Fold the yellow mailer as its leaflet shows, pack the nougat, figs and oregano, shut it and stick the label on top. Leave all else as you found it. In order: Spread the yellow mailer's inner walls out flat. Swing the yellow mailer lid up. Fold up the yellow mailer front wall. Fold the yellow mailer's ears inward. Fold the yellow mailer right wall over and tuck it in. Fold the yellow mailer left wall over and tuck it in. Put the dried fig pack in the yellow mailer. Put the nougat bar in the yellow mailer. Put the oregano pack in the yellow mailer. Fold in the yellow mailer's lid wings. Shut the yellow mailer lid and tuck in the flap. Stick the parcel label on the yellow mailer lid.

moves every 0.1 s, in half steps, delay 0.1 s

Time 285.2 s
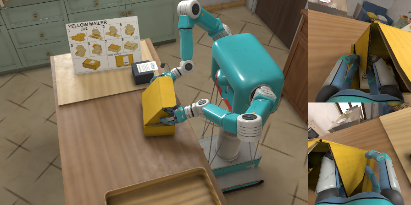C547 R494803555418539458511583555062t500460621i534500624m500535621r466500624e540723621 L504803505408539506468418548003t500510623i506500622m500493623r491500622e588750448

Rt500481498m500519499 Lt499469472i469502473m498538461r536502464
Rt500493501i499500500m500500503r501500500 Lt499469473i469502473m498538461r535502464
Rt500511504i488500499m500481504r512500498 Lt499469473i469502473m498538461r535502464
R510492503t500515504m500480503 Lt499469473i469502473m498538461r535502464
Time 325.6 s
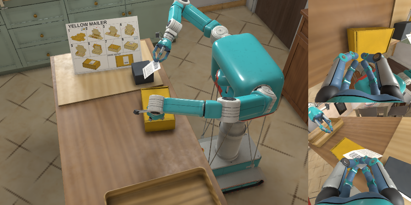C547 R498779580456548424486580559000t500495622i506500622m500506621r494500622e528762690 L495790501497586550422467553013t500513623i513500623m500487623r486500623e569744467

R508506403487508489500t500519486m500475480
R506506405487508489500
R506510411489506491500e458520415
R507516425491504493500e471518424
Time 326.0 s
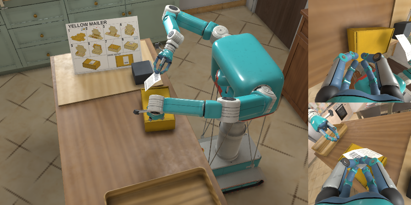C547 R500781558456545422497586552000t500495622i506500622m500506621r494500622e516767670 L495790501497586550422467553013t500513623i513500623m500487623r486500623e569744467

R507528449494504496500
R506538472
R503524490
R502506498
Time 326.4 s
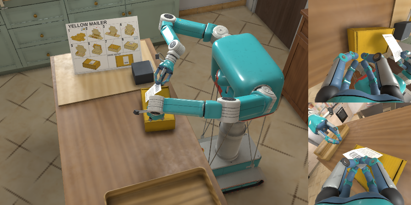C547 R500787548456544422500587549000t500495622i506500622m500506621r494500622e513772662 L495790501497586550422467553013t500513623i513500623m500487623r486500623e569744467

hold
hold
hold
hold
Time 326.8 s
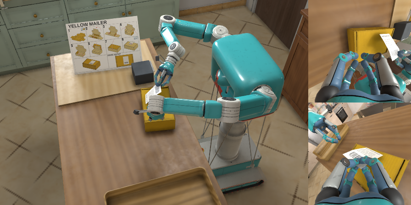C547 R500788548456544422500587549000t500495622i506500622m500506621r494500622e513773662 L495790501497586550422467553013t500513623i513500623m500487623r486500623e569744467

R502504502502496500500 L497502520500498500500
R502510502506494500500 L493506541500496498500
R500512504506494502500 L491506549500494496500
R504512504506494502500 L491506547500494496500
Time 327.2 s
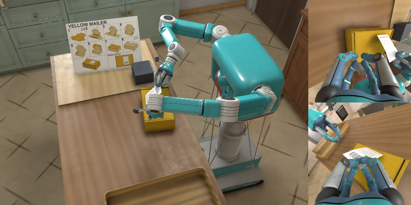C547 R500790548458546422499586551000t500495622i506500622m500506621r494500622e513773662 L494791505497586550421467551013t500513623i513500623m500487623r486500623e568744468

R510514503506494506500 L493508547502494498500
R514514501505496510500 L491508549502494498500
R516516501505498512500 L491508547500494496500e484496529
R518516503503498512500m500476481 L491508547500494496500
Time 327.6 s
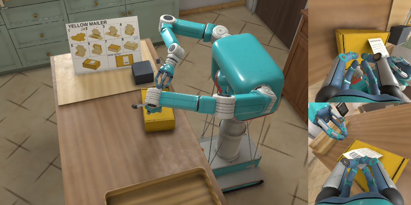C547 R502794549458547422493584554000t500495622i506500622m500506621r494500622e513774662 L492793517497586550417470547013t500513623i513500623m500487623r486500623e564744475

R516514503503498510500 L491508547500494498500
R514514501503498508500 L493506543502494498500
R514516499503498508500 L496502526
R514516501502498506500e500504494
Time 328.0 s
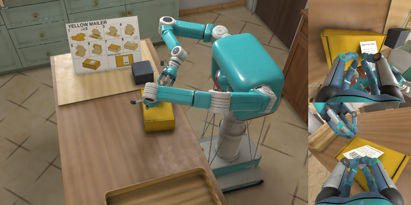C547 R505797549456546423486582556000t500495622i506500622m500506621r494500622e513776662 L490795525497586551415472544013t500513623i513500623m500487623r486500623e561744479

R512514501504498506500
R508512501507498508500
R508514501509498507500
R508512501511498507500
